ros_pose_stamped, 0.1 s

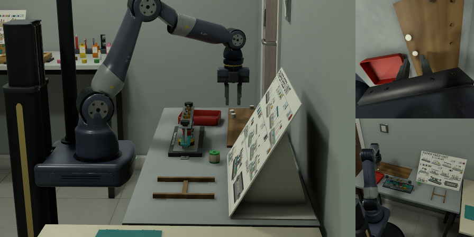R 520 174 65, 0 -1 -100, 100 0 0, 30. Base. Camera 464 -1880 570, -7 96 -27, 100 6 -2
pose: {position: {x: 0.5201, y: 0.1736, z: 0.0653}, orientation: {x: 0.708, y: 0.706, z: -0.003, w: 0.001}}
gripper: {position: 0.0296}
base: {forward: 0.0000, left: 0.0000, turn_left: 0.000}

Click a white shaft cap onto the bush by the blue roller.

pose: {position: {x: 0.5218, y: 0.1774, z: 0.0634}, orientation: {x: 0.708, y: 0.706, z: -0.001, w: 0.001}}
base: {forward: 0.0002, left: -0.0001, turn_left: 0.000}
